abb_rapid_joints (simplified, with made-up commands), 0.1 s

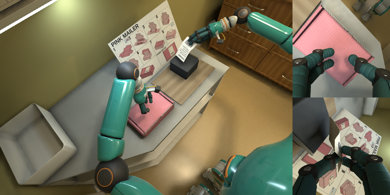R joints 58 80 -19 78 130 -57 -73, 639 -346 180, 52 72 -46, 6 51 86, 0, tips 0 -7 146, 12 7 147, -12 5 147. L joints 111 41 -59 75 98 -103 13, 549 52 157, -15 -11 -98, -68 73 2, 25, tips 0 22 145, 12 -21 146, -12 -21 146. Torso joints 386. Base. Camera 291 210 792, 40 -25 -88, -68 -73 -10
T_ROB_R: MoveAbsJ [57.5,80.0,-19.5,78.2,129.6,-56.8,-72.9], v10, fine, tool0;
T_ROB_R: g_MoveTo 0.0;
T_ROB_R: Set_thumb [0.0,-7.4,145.7];
T_ROB_R: Set_index [11.5,7.3,147.3];
T_ROB_R: Set_middle [-11.5,5.2,146.8];
T_ROB_L: MoveAbsJ [110.5,41.5,-59.0,74.6,97.6,-103.2,12.6], v10, fine, tool0;
T_ROB_L: g_MoveTo 25.3;
T_ROB_L: Set_thumb [0.0,21.7,145.5];
T_ROB_L: Set_index [11.5,-20.6,146.3];
T_ROB_L: Set_middle [-11.5,-20.7,146.3];
Set_torso [386.0];
Set_base [0.0,0.0,0.0];

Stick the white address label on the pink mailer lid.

T_ROB_R: MoveAbsJ [58.3,84.5,-25.9,91.0,119.7,-38.4,-53.0], v600, fine, tool0;
T_ROB_R: Set_thumb [0.0,-4.0,144.4];
T_ROB_R: Set_index [11.5,4.6,146.3];
T_ROB_R: Set_middle [-11.5,1.9,145.3];
T_ROB_L: MoveAbsJ [111.8,39.5,-59.0,68.7,96.8,-105.1,-1.8], v300, fine, tool0;
T_ROB_L: g_MoveTo 25.9;
T_ROB_L: Set_thumb [0.0,22.0,145.5];
T_ROB_L: Set_index [11.5,-21.0,146.5];
T_ROB_L: Set_middle [-11.5,-21.4,146.3];
Set_torso [387.0];
Set_base [-0.1,-0.1,0.0];
